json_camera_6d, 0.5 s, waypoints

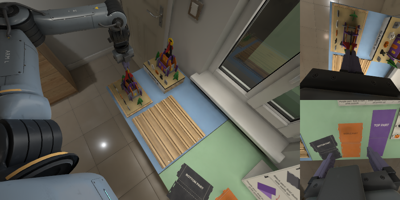R 415 450 431, 0 45 89, 68 66 -33, 94. L -134 -187 725, 0 46 89, 83 -49 26, 3. Base. Head 47 63. Camera 842, 0 -46 -89
{"right": {"position": [0.415, 0.450, 0.431], "rotation": [0.736, -0.603, 0.307, 0.677, 0.657, -0.333], "gripper": 0.094}, "left": {"position": [-0.134, -0.187, 0.725], "rotation": [-0.558, -0.737, 0.381, 0.830, -0.495, 0.258], "gripper": 0.003}, "base": [0.000, 0.000, 0.000], "head": [0.828, 1.098]}

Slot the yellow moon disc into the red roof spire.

{"right": {"position": [0.416, 0.450, 0.430], "rotation": [0.736, -0.603, 0.307, 0.677, 0.657, -0.333], "gripper": 0.094}, "left": {"position": [-0.134, -0.181, 0.736], "rotation": [-0.558, -0.737, 0.381, 0.830, -0.495, 0.258], "gripper": 0.000}, "base": [0.000, 0.000, 0.000], "head": [0.827, 1.098]}
